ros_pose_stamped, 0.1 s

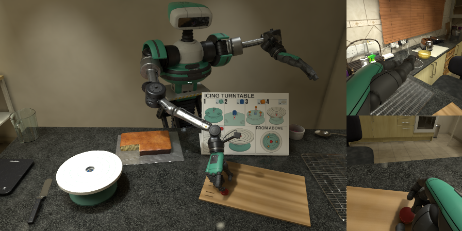R 717 -165 37, 44 28 -85, 55 -83 1, 29, tips 16 16 107, 16 78 107, 6 44 74, -10 40 66, -22 39 60. L 599 196 388, 55 -38 -74, -78 -56 -29, 27, tips 68 -87 86, 31 -125 114, 6 -134 119, -20 -126 113, -45 -107 98. Base. Camera 1356 -682 787, -80 36 -48, 41 91 0
right_pose: {position: {x: 0.7170, y: -0.1651, z: 0.0375}, orientation: {x: -0.921, y: -0.279, z: -0.260, w: 0.076}}
right_gripper: {position: 0.0295}
right_thumb: {thumb_x: 0.0159, thumb_y: 0.0164, thumb_z: 0.1072}
right_index: {index_x: 0.0159, index_y: 0.0780, index_z: 0.1072}
right_middle: {middle_x: 0.0060, middle_y: 0.0437, middle_z: 0.0741}
right_ring: {ring_x: -0.0101, ring_y: 0.0402, ring_z: 0.0660}
right_little: {little_x: -0.0218, little_y: 0.0392, little_z: 0.0598}
left_pose: {position: {x: 0.5987, y: 0.1964, z: 0.3879}, orientation: {x: 0.808, y: -0.468, z: 0.357, w: 0.028}}
left_gripper: {position: 0.0272}
left_thumb: {thumb_x: 0.0681, thumb_y: -0.0874, thumb_z: 0.0862}
left_index: {index_x: 0.0313, index_y: -0.1248, index_z: 0.1142}
left_middle: {middle_x: 0.0057, middle_y: -0.1344, middle_z: 0.1189}
left_ring: {ring_x: -0.0204, ring_y: -0.1261, ring_z: 0.1131}
left_little: {little_x: -0.0453, little_y: -0.1070, little_z: 0.0984}
base: {forward: 0.0000, left: 0.0000, turn_left: 0.000}

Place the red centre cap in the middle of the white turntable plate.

right_pose: {position: {x: 0.7186, y: -0.1668, z: 0.0351}, orientation: {x: -0.921, y: -0.279, z: -0.260, w: 0.075}}
right_gripper: {position: 0.0281}
right_thumb: {thumb_x: 0.0159, thumb_y: 0.0174, thumb_z: 0.1062}
right_index: {index_x: 0.0159, index_y: 0.0759, index_z: 0.1072}
right_middle: {middle_x: 0.0060, middle_y: 0.0439, middle_z: 0.0740}
right_ring: {ring_x: -0.0102, ring_y: 0.0403, ring_z: 0.0655}
right_little: {little_x: -0.0210, little_y: 0.0392, little_z: 0.0596}
left_pose: {position: {x: 0.5986, y: 0.1966, z: 0.3879}, orientation: {x: 0.808, y: -0.467, z: 0.357, w: 0.028}}
left_gripper: {position: 0.0275}
left_thumb: {thumb_x: 0.0683, thumb_y: -0.0873, thumb_z: 0.0861}
left_index: {index_x: 0.0317, index_y: -0.1282, index_z: 0.1105}
left_middle: {middle_x: 0.0056, middle_y: -0.1346, middle_z: 0.1190}
left_little: {little_x: -0.0449, little_y: -0.1065, little_z: 0.0987}
base: {forward: 0.0001, left: 0.0000, turn_left: 0.000}
